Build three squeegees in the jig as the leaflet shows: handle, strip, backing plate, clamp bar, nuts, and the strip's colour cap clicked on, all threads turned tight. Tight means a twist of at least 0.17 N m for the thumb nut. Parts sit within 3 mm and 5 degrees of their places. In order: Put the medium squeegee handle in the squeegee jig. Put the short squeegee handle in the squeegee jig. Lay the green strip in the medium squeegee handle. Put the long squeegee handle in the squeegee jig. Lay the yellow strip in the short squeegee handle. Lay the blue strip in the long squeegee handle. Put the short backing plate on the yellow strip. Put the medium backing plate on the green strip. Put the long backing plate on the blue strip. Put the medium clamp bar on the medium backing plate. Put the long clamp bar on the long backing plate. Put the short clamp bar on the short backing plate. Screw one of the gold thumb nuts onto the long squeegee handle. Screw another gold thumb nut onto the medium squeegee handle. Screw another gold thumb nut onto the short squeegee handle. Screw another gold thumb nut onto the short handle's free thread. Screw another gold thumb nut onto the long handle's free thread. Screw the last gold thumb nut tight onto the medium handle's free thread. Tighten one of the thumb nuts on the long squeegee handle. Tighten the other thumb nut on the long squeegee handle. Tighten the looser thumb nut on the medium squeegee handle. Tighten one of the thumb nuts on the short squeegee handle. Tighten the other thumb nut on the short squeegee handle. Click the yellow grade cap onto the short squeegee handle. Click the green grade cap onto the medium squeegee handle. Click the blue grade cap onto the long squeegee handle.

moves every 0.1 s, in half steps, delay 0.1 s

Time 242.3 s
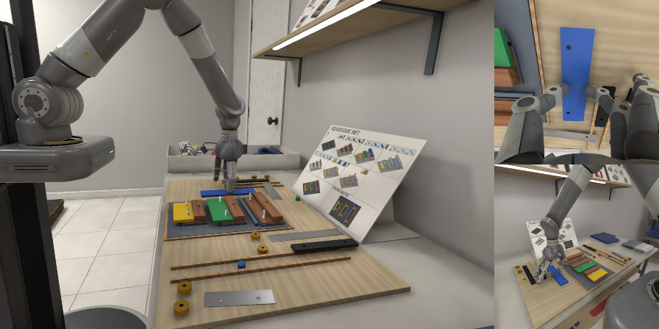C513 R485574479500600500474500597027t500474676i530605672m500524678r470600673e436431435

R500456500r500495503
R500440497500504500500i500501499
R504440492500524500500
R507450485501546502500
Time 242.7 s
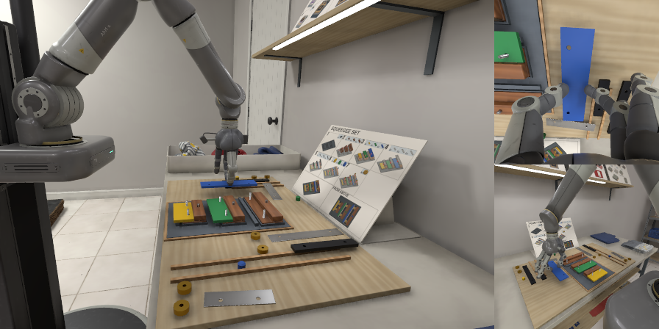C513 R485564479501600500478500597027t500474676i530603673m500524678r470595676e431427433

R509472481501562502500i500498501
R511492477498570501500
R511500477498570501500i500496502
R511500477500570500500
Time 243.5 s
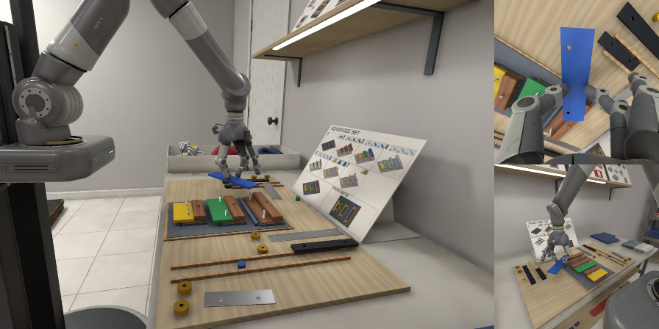C513 R489559470500600500573500569027t500474676i530599675m500524678r470595676e425423435

R511500477500570500500i500497501
R511500477499572498500
R511498477499572498500
R510498476500570500500
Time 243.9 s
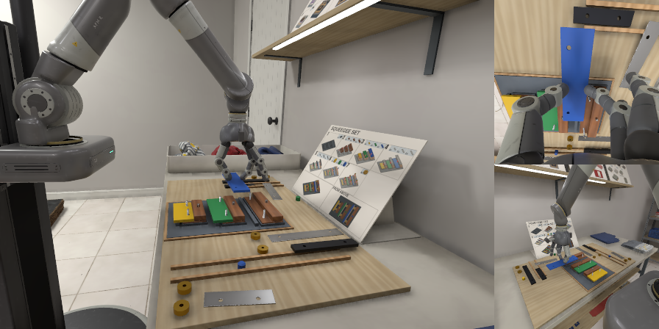C513 R492559465500600500598500520027t500474676i530596676m500524678r470595676e424423437

R511500477500570500500
R511500477500570500500
R509498479500570500500
R510498476500570500500
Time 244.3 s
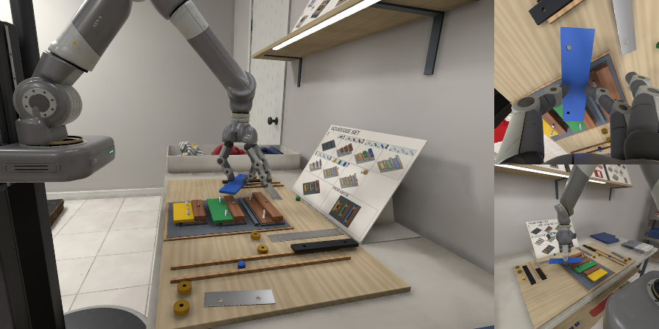C513 R494559459500600500594500466027t500474676i530595676m500524678r470595676e424423440

R511500477500570500500
R511500477500572500500
R511500477499572498500
R511500477499570498500
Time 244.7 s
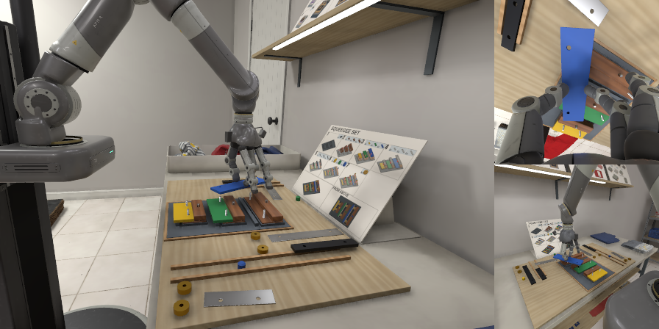C513 R497559454500600500561500421027t500474676i530595676m500524678r470595676e424424442

R511498477502570499500
R512498479502570499500
R511498477500570500500
R511500477500570500500
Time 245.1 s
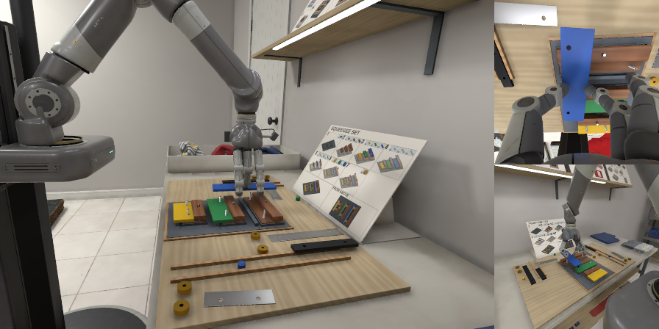C513 R499559449501600500511500401027t500474676i530595676m500524678r470595676e424425445

R510500476500570500500
R511500477500570500500
R511500477500570500500e507508510
R511500477500572500500e508508511
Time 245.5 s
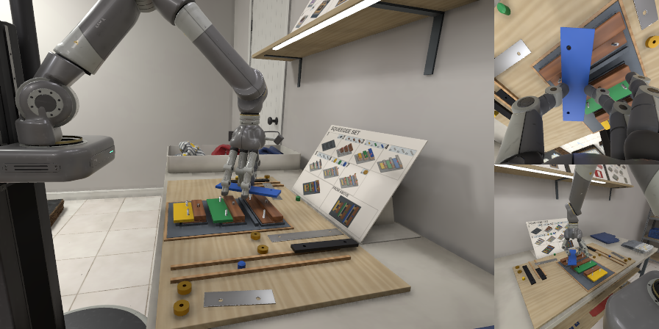C513 R502559444500600500457500410027t500474676i530595676m500524678r470595676e425426448

R511498477500572500500e506510515
R511498477500570500500e507510517
R509500479500568500500e507512517
R509502479500564500500e508512519
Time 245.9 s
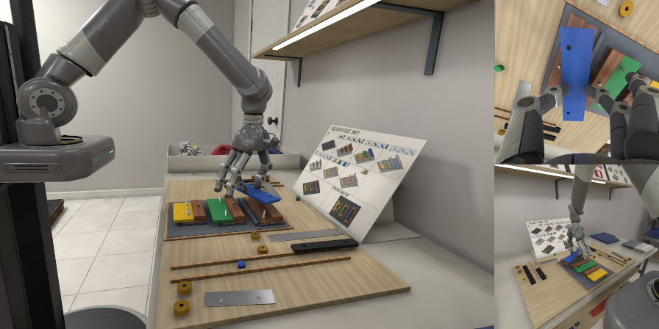C513 R504559439500600500415500447027t500474676i530595676m500524678r470595676e427428451

R507510485499544498500e511514515
R504518492499522498500e513512508
R500514497500510500500
hold
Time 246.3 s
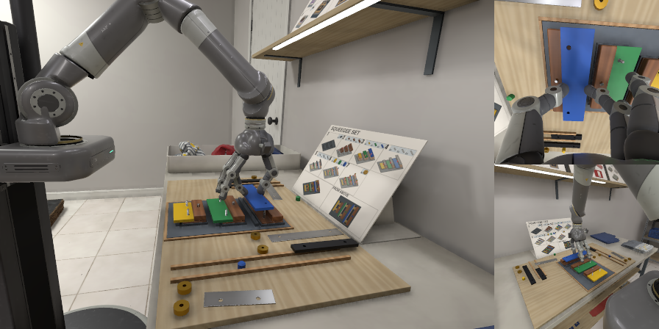C513 R505562437500600500404500473027t500474676i530595676m500524678r470595676e429431454

R500500500
hold
hold
hold
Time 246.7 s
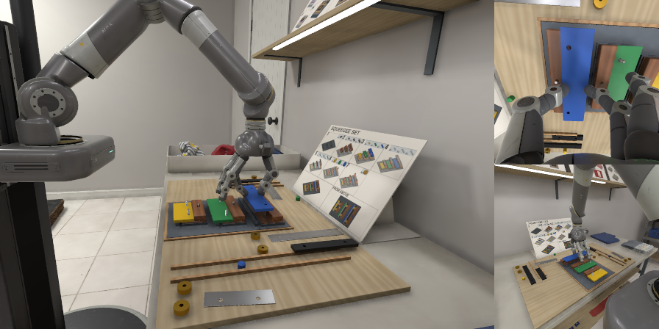C513 R505562437500600500403500474027t500474676i530595676m500524678r470595676e430431454

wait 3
R497504500501500502500
R496508498
R496512498501502502500
R497512500
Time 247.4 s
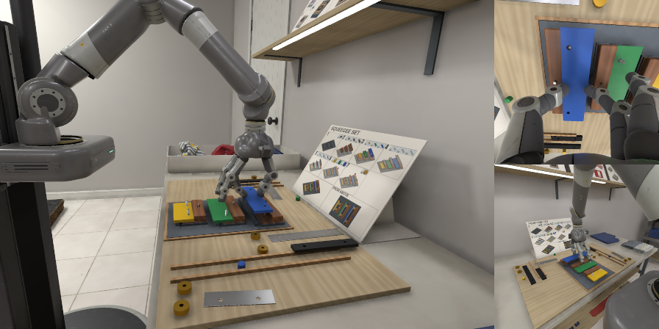C513 R505563436500600501403500474027t500474676i530595676m500524678r470595676e430432454

R500512500
R500510500
R500510500
R500510500
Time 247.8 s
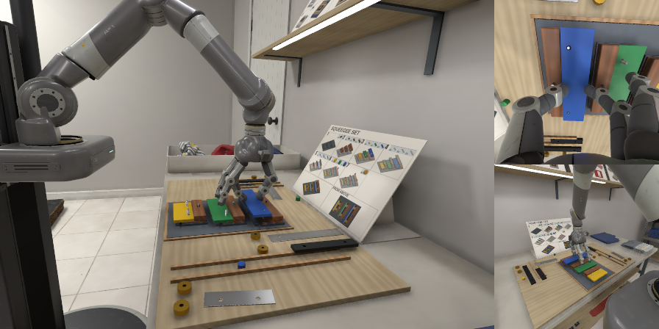C513 R505566436499600501403499475027t500474676i530595676m500524678r470595676e432433454

hold
hold
hold
R500500500t500507498i500502499m500489496r500503499
Rt500503499i500514493m500495498r500514492
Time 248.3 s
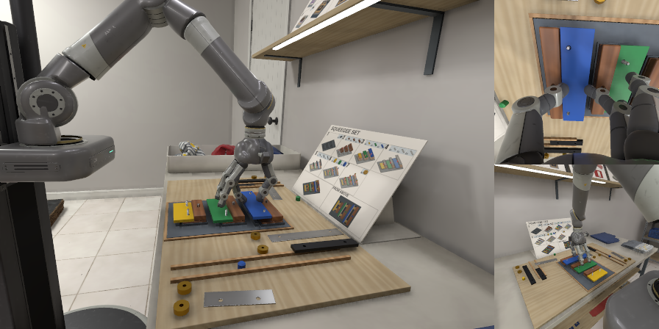C513 R505567436499600501403499475027t500474676i530595676m500524678r470595676e432434455

Rt500498500i500517491m500501500r500517491
Rt500496500i500521487m500504500r500526483
Rt500496500i500516489m500505500r500518487
Ri500512490m500503500
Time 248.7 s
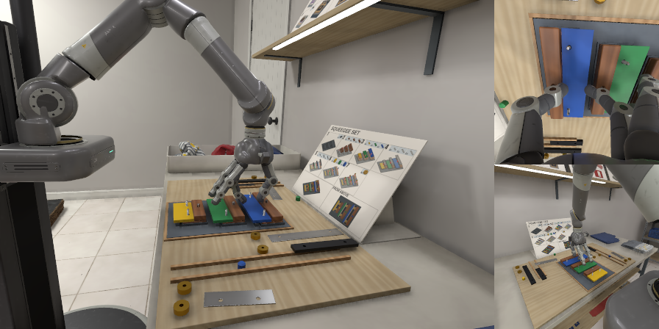C513 R505567436499600501403499475031t500472676i530615665m500526678r470618663e432434455

Rr500505496
Ri500505496
hold
hold
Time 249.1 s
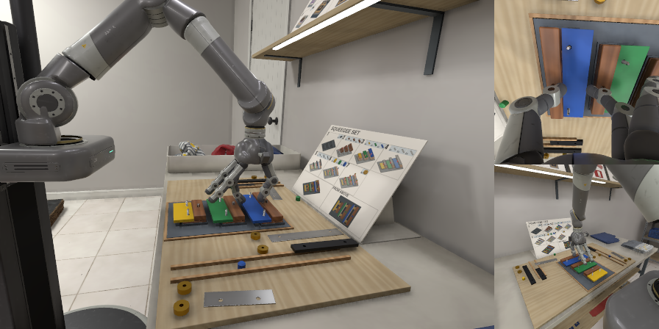C513 R505567436499600501403499475035t500470676i530622659m500528678r470624658e432434455

hold
hold
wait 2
R499484498t500505500m500495500
R499470491500496500500
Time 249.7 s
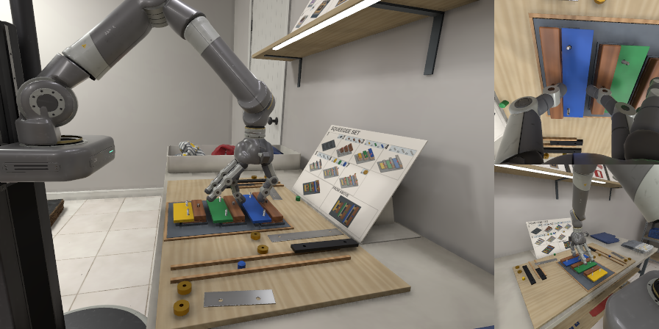C513 R505567436499600501403499475035t500470676i530625657m500528678r470625657e432434455

R497468462498482501500t500505500m500495500
R497476431498468501500t500501500m500499500
R495488408500460500500t500507498i500497503m500488496r500497503
R492496397500454500500t500503500i500499500m500498500r500499500
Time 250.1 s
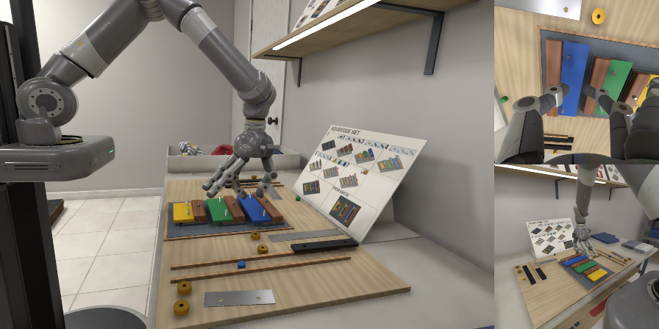C513 R504561428499600500408499462026t500474676i530625657m500523678r470625657e431431450

R493498394500452500500t500507498i500498502m500490497r500498502
R493500394500452500500t500500501i500501499m500504502r500501499
R493500394500454500500i500504496r500504496
R493500394499454498500i500503497m500505502r500503497
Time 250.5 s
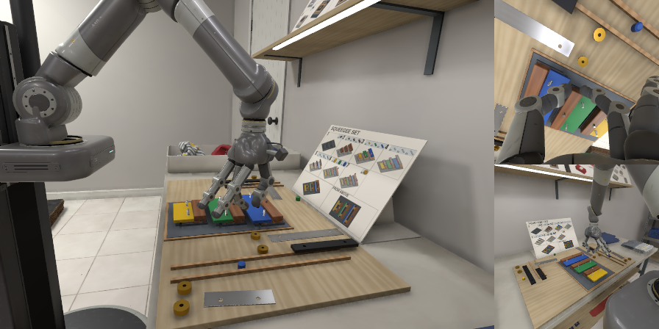C513 R503561405499600500427499431013t500479675i530622660m500516676r470622660e433429436

R494500396499452498500i500503497r500503497
R491498395500452500500r500504496
R493498394500452500500
R493500394500452500500
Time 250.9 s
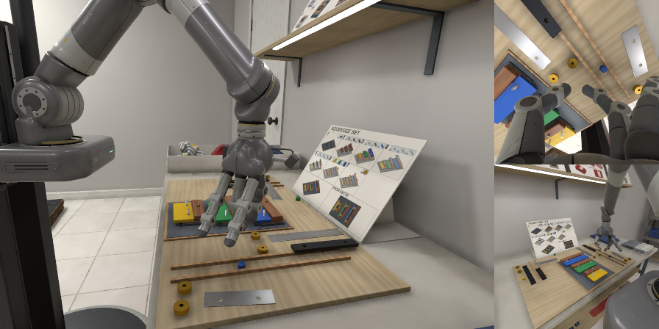C513 R501560382500600500457499410020t500477676i530622659m500520678r470622660e435430421

R493500394499454498500
R492502397499454498500r500503497
R492508404500456500500
R495516417500464500500
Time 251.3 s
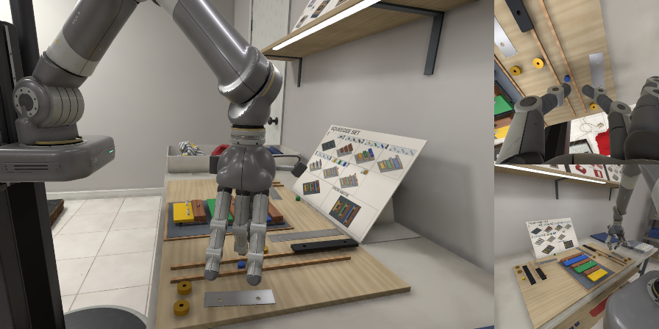C513 R500561358500600499492499400020t500477676i530622659m500520678r470622660e436433406

R496526451499478498500
R498530484
R500518500
Rr500503497
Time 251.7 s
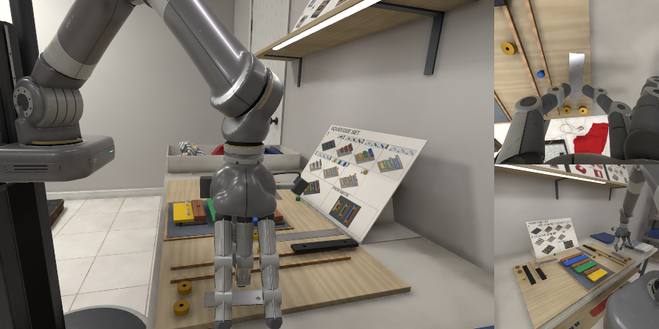C513 R499566346500600500511500401020t500477676i530622659m500520678r470621660e438438398

hold
R500500500500500500500
Rr500503497
hold
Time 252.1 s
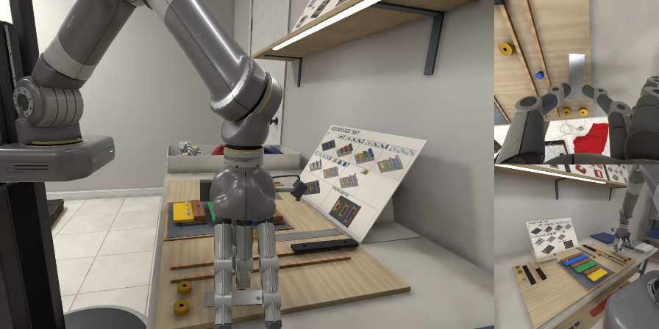C513 R499566346500600499511499401020t500477676i530622659m500520678r470620661e438438398

Rr500503497
Rr500503497
Rr500503497
Rr500503497
R498502501r500503497
R498512501
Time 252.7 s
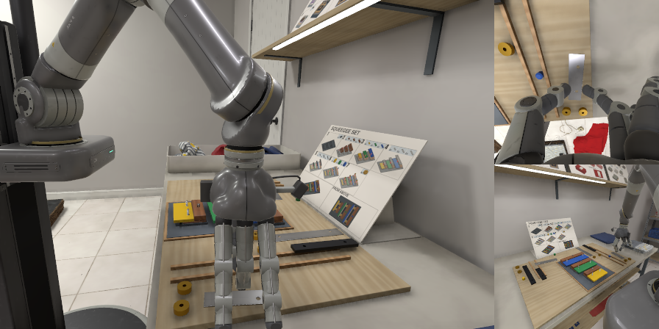C513 R499566346500600500511499401020t500477676i530622659m500520678r470617664e438438398

R500524503r500505496
R501530502r500506495e508514487
R500530500
R499526498500500500500r500505496
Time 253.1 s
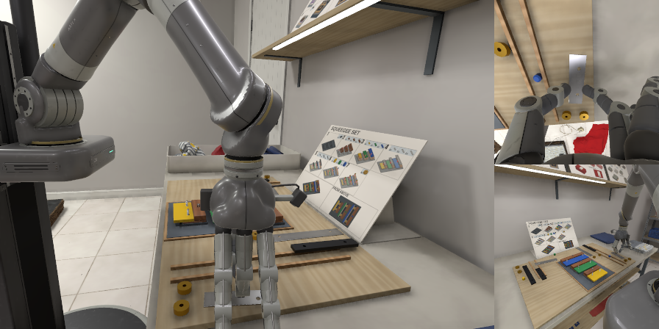C513 R499571347500600500511500401020t500477676i530622659m500520678r470618663e440440396

R500520503r500505496
R501510502r500505496
R500502500r500503497
hold
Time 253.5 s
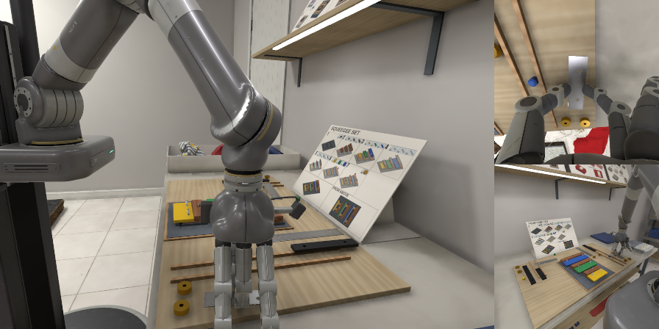C513 R499575347500600500511500401020t500477676i530622659m500520678r470622659e441442395

hold
Rt500502500i500503498m500498500
Rt500505500m500495500
Rm500495500
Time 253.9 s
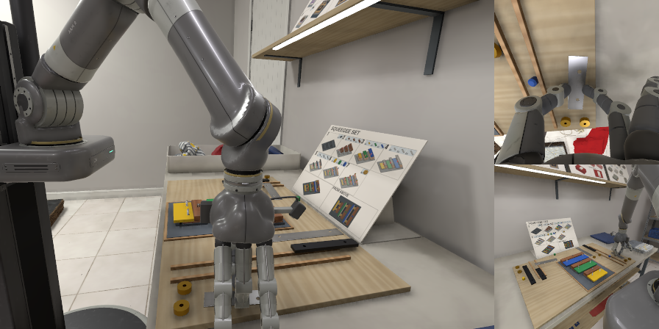C513 R499575347500600500511500401019t500478676i530623659m500520678r470624657e441442395

Rt500505500m500495500
Rt500505500m500494500
Rt500502500m500498500
R500502500t500503499i500499501m500495498r500499501
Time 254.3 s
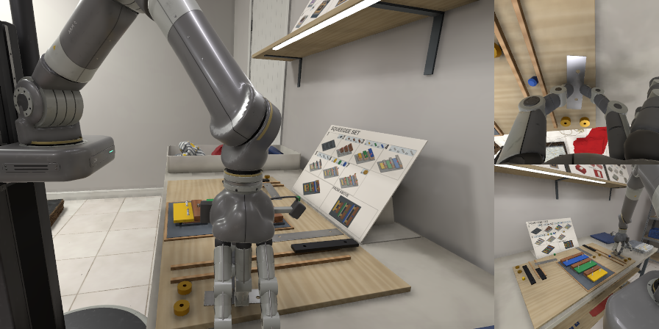C513 R499575347500600500511500401010t500482676i530625657m500516679r470624657e441442395

Rt500505497i500494505m500491495r500494505
Rt500508496i500493506m500487494r500493506
Ri500492506r500492506
Ri500492506r500492506
Ri500492506r500492506
